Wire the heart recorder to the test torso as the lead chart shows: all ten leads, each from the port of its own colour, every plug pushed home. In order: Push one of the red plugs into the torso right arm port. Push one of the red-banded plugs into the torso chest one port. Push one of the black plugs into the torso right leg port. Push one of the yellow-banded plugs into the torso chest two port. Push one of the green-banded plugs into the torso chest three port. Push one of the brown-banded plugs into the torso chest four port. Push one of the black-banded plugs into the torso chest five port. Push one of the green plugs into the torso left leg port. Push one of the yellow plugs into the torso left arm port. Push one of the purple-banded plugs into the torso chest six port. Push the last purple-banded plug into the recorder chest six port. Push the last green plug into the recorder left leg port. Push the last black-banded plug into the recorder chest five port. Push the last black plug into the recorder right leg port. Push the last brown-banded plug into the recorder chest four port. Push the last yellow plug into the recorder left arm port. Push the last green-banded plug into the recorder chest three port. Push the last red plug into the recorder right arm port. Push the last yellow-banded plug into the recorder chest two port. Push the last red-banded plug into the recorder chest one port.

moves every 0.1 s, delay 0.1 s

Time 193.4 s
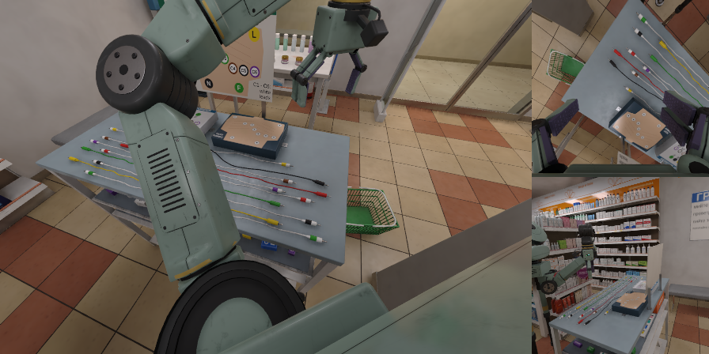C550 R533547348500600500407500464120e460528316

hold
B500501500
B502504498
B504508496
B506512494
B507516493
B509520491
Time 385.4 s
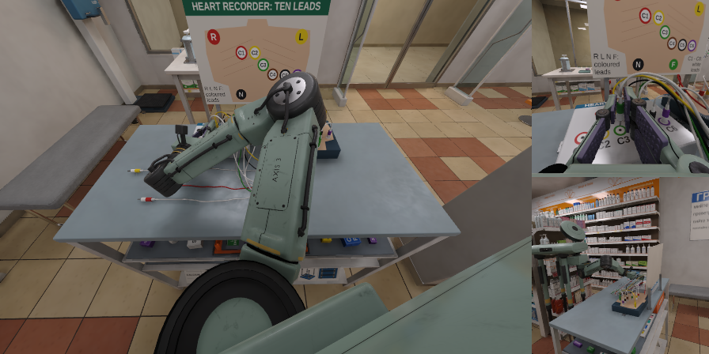C550 R451590381524503597597498476010e515543329

hold
R500501501
hold
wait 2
R500501500
R500503500
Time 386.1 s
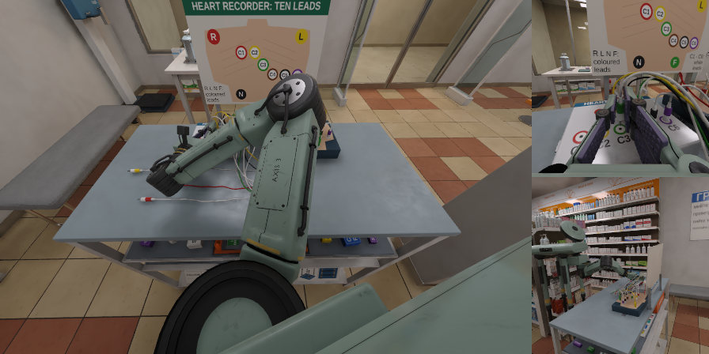C550 R452591382524504597597498476010e515544329

R500505500
R501505500
R501504500
R500504499
R500504500
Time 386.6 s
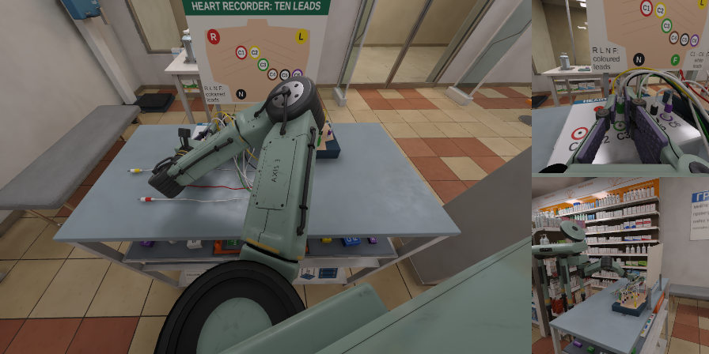C550 R452593382524504597597498476010e515545330

hold
R500502500
hold
hold
R500502500498500500500
R499503500495500501500
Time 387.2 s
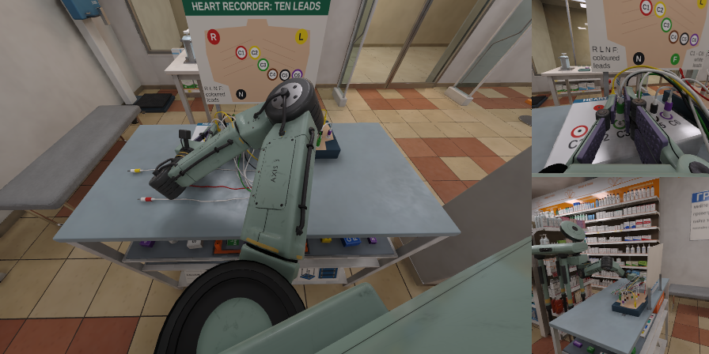C550 R452594382524503597597498476010e515546330

R499504499492500502500
R499506499491500502500
R499506499493499502500
R499508499495499501500
R499510499
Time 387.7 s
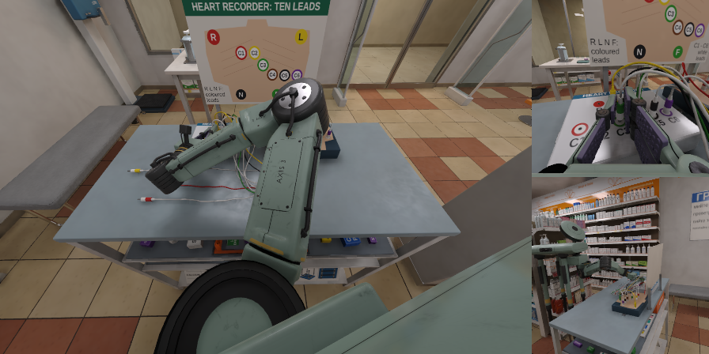C550 R452595382524513596597498476011e517546330

R499512499
R499512499
hold
hold
R500504500
R500501500497500501510
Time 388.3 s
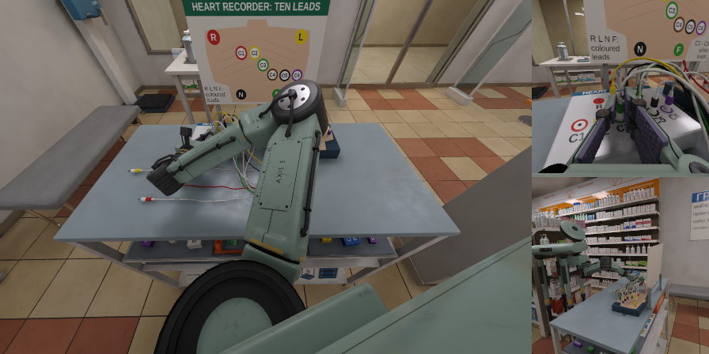C550 R452596382524513596597498476010e517547330

R500500500498500500508
R500500500499500500500
hold
R500499498
R498498491
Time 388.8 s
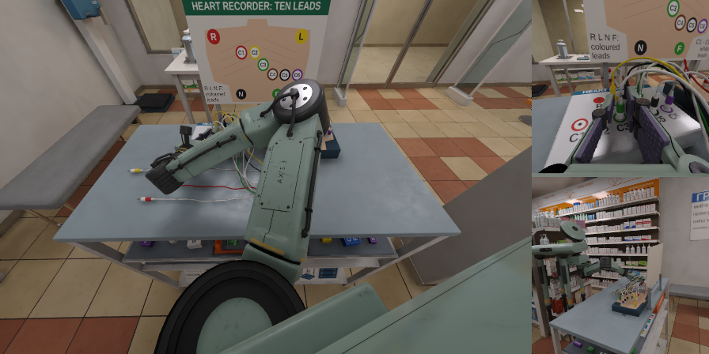C550 R452596382524515596597498476019e518546330

R495494482500500500529
R491480471499500501500
R489468465497502504500e492482495
R487474468492506512500e488482496
R484488475487509519500e488490499
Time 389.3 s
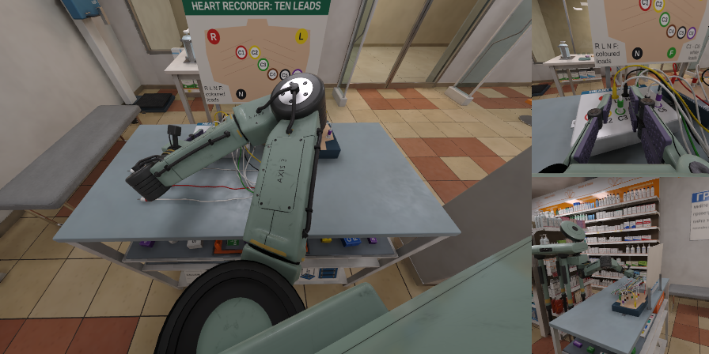C550 R449588370524518595597500475032e516542328

R483498481485510522500e491501503
R484504484485511523500e495510506
R485505485484511523500e496511505
R485505485484512522500e498503502
R484505484484513522500e496494498
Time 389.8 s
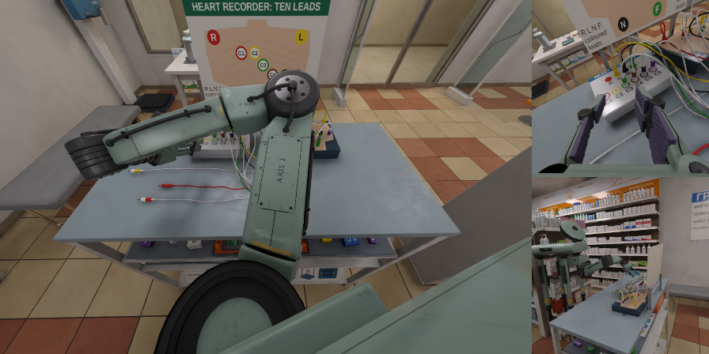C550 R440587359527553581585527454048e512543330

R484505484484514521500e496494498
R484504484483515519500e496503502
R484505484482516518500e496501501
R484505484482518516500e495502502
R484504483482519515500e494510505
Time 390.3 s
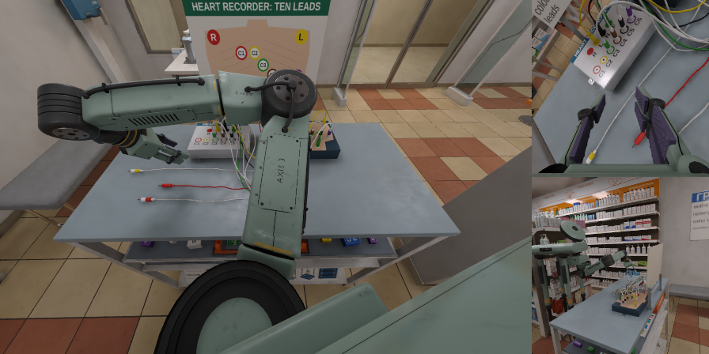C550 R432589350519583552556534424048e509542330

R485505484483518514500e495516507
R485504485482519513500e496515506
R486504485482518511500e499505502
R486506486483517511500e502502500
R489512489488514509500
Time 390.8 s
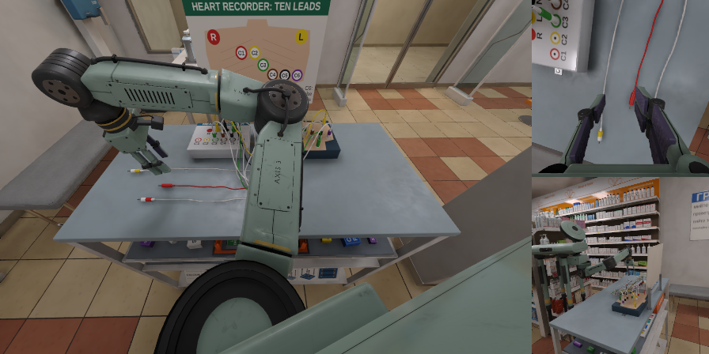C550 R423591341509598515517513402048e507547332

R493519492491510506500
R496518496495505504500
R499513499
R500506500
R500502500500500500500
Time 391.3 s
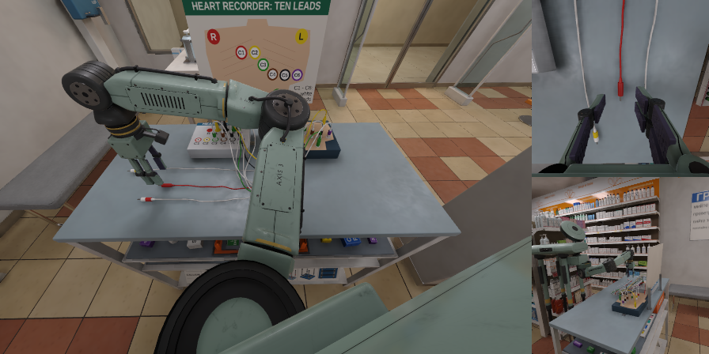C550 R420599337500600500501500400048e509553334

hold
hold
hold
R504507500500500500469
R508515500
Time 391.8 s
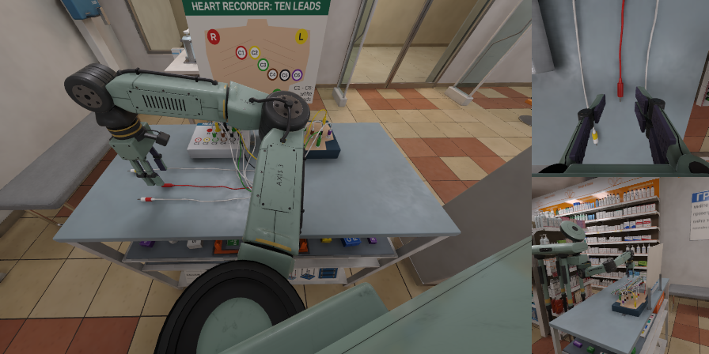C550 R420599337500600500501500400048e509553334

R510519500e511508500
R510519500e511506499
R507517500
R503514500
R501511500
